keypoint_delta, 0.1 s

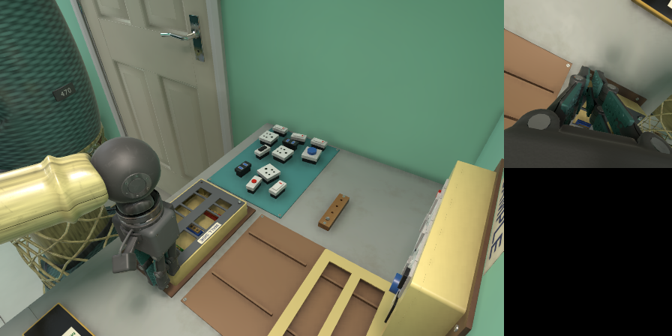R -177 482 301, -1 100 -3, -90 0 43, 8. Camera 1321, -2 64 77, 100 4 0

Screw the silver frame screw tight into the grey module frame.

R500502500493501504507501497
